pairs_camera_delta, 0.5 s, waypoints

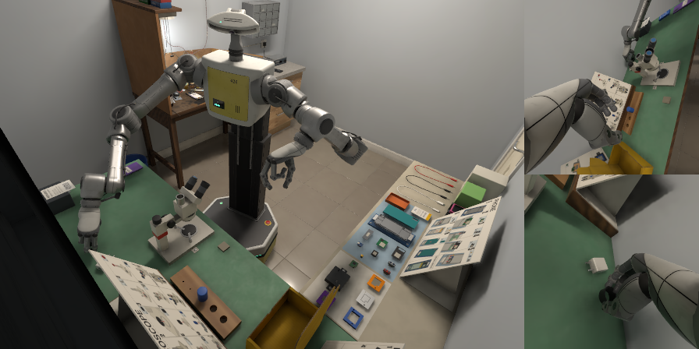R -642 265 1061, -31 82 48, 30 56 -77, 24, tips 15 30 134, 26 71 135, 6 71 135, -11 45 61. L 49 31 904, -8 95 31, 96 -1 27, 38, tips 14 -23 134, 26 -77 135, 7 -77 135, -11 -43 71. Base. Camera 956, 7 -78 -62

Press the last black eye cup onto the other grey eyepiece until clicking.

R: position x=+61 y=-91 z=-70 rotation rx=-4.8 ry=-0.8 rz=-5.3 grip=-15 thumb thumb_x=+3 thumb_y=+33 thumb_z=-12 index index_x=-3 index_y=-18 index_z=-6 middle middle_x=+0 middle_y=-17 middle_z=-7 ring ring_x=+0 ring_y=+1 ring_z=-1 | L: position x=+0 y=-1 z=+0 rotation rx=-0.1 ry=+0.0 rz=+0.0 thumb thumb_x=+0 thumb_y=+0 thumb_z=+0 index index_x=+0 index_y=-1 index_z=+0 ring ring_x=+0 ring_y=+0 ring_z=-1 | base forward=+0 left=+0 turn_left=+0.0
